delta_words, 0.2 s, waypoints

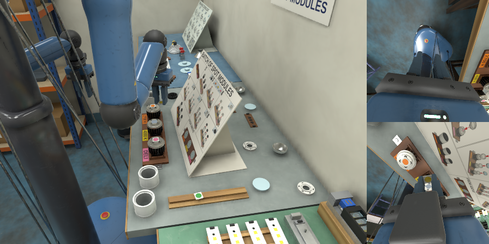R -103 479 871, 0 100 0, 96 0 -29, 21. L -431 495 982, 0 100 0, 99 0 -15, 30. Base. Camera 605, -2 56 83, 100 4 0

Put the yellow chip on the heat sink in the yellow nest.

R left 11 up 2 near 24 ccw 10 close 4 L right 0 B500500500
